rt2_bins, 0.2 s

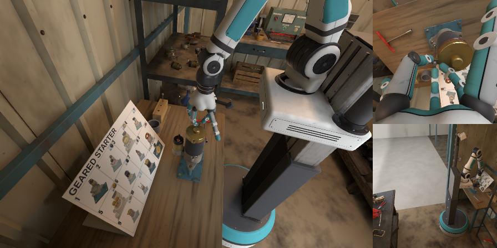R 375 149 1024, 0 0 -100, 87 49 1, 20, tips 0 -18 146, 113 -37 129, 11 14 147, -11 15 147, -113 -37 129. Camera 325 665 1498, 14 -70 -70, -96 -27 8

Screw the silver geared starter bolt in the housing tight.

0 128 128 128 128 128 208 223 128 128 128 128 128 128 128 128 128 128 128 128 128 128 128
